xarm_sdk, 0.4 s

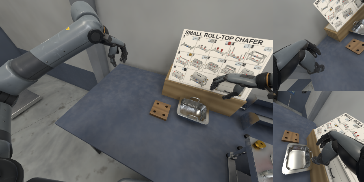R 539 -351 228, 13 18 -98, 74 64 21, 46, tips 17 16 123, 26 78 125, 6 78 125, -15 79 121. L 590 151 330, 0 2 -100, -86 51 1, 39, tips 17 -19 123, 26 -75 125, 6 -75 124, -13 -40 66. Base. Camera 130 9 605, 70 8 -71, 12 -99 0
right.set_servo_cartesian([538.9, -351.2, 227.8, 167.7, -2.7, 131.7])
right.set_gripper_position(410)
right.move_thumb(16.7, 15.6, 123.5)
right.move_index(26.4, 78.4, 125.0)
right.move_middle(5.6, 78.3, 124.7)
right.move_ring(-15.4, 78.6, 120.6)
left.set_servo_cartesian([590.4, 150.8, 329.7, 179.6, 0.8, -120.6])
left.set_gripper_position(346)
left.move_thumb(16.9, -19.3, 123.0)
left.move_index(26.1, -74.6, 124.6)
left.move_middle(5.6, -75.2, 124.1)
left.move_ring(-13.1, -40.3, 66.3)
base.move(0.0, 0.0, 0.0)

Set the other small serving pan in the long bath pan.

right.set_servo_cartesian([527.4, -362.4, 164.5, 162.2, -1.6, 147.9])
right.set_gripper_position(412)
right.move_thumb(16.8, 15.4, 123.5)
right.move_index(26.0, 77.8, 125.0)
right.move_ring(-15.2, 78.8, 120.6)
left.set_servo_cartesian([590.5, 151.0, 329.6, 179.6, 0.8, -120.6])
left.set_gripper_position(347)
left.move_thumb(16.8, -19.1, 123.0)
left.move_index(25.7, -74.7, 124.5)
left.move_ring(-13.3, -40.2, 66.4)
